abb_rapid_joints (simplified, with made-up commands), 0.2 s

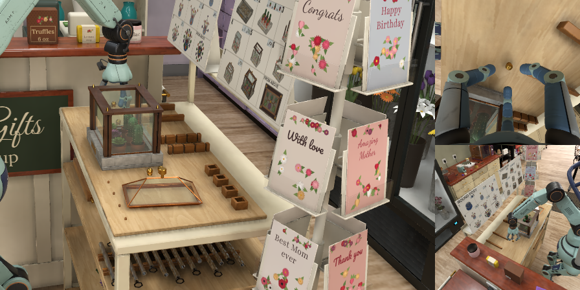R joints -27 26 102 -6 44 34, 428 224 927, 0 0 -100, 100 -7 0, 50, tips 0 -33 146, 29 16 147, -28 17 147. Torso joints 266. Base. Camera 8 -1712 1617, 35 86 -38, 94 -35 7
MoveAbsJ [-26.9,26.3,102.1,-5.5,44.0,34.5], v10, fine, tool0;
g_MoveTo 49.5;
Set_thumb [0.0,-32.5,146.1];
Set_index [28.9,16.5,146.7];
Set_middle [-28.0,16.5,146.8];
Set_torso [266.2];
Set_base [0.0,0.0,0.0];

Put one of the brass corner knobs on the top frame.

MoveAbsJ [-26.8,27.5,103.0,-5.7,41.5,34.6], v80, fine, tool0;
Set_thumb [0.0,-33.2,146.1];
Set_index [28.8,16.3,146.6];
Set_middle [-28.2,16.0,146.9];
Set_base [-0.1,-0.2,0.0];
